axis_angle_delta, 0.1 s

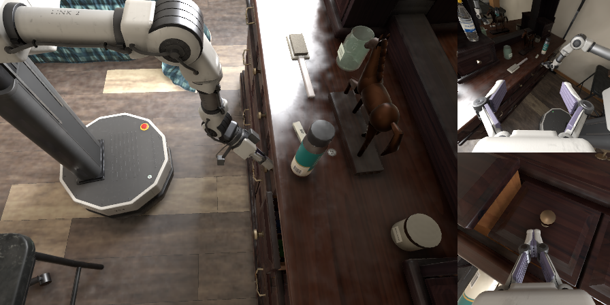R 647 -433 117, 64 -47 -60, 15 85 -50, 0. L 552 282 660, 34 -86 -38, -89 -43 17, 96. Camera 442 -759 915, 10 44 -89, 98 -22 1

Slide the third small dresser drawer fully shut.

right position: -2.1 -0.2 0.0; rotation: -0.06 0.14 -0.99 0.5; gripper: 0.0
left position: 0.0 0.0 0.0
